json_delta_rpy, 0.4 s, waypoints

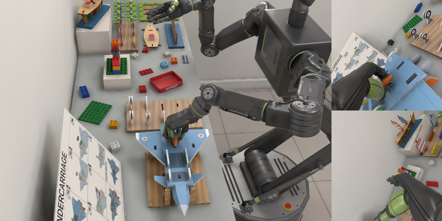R 507 -231 344, 73 68 2, 63 -66 -40, 96, tips 15 -12 123, 21 106 124, 4 106 125, -13 107 122, -28 104 102. L 531 281 117, 11 18 -98, -98 19 -7, 1, tips 15 -40 123, 23 -57 124, 7 -55 124, -10 -43 56, -22 -42 51. Base. Camera 743 1230 1081, -14 -75 -65, -99 17 2

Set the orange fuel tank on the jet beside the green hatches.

{"right": {"position": {"x": 0.1, "y": -0.2, "z": -0.1}}, "left": {"position": {"x": -0.1, "y": 0.0, "z": -2.7}, "rotation": {"roll": 0.0, "pitch": -0.1, "yaw": -0.2}, "grip": 0.00, "thumb": {"thumb_x": 0.8, "thumb_y": -6.2, "thumb_z": -2.1}, "index": {"index_x": -0.6, "index_y": 3.2, "index_z": -1.1}, "middle": {"middle_x": -0.6, "middle_y": 2.9, "middle_z": -1.1}, "ring": {"ring_x": -0.4, "ring_y": 0.5, "ring_z": -0.2}, "little": {"little_x": 0.4, "little_y": 0.0, "little_z": -0.1}}, "base": {"forward": 0.0, "left": -0.2, "turn_left": 0.0}}
